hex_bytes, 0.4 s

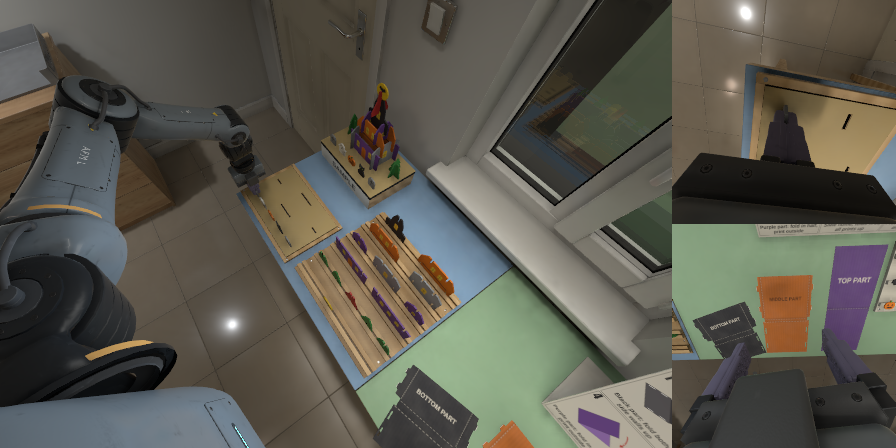R 415 584 -205, 0 100 0, 68 0 -74, 94. L -271 798 539, 0 100 -1, 83 1 56, 3. Base. Head 47 63. Camera 838, 0 89 46, 100 0 0

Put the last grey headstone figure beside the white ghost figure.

8008008008008008000008007FF832800800800FF1800800800800800
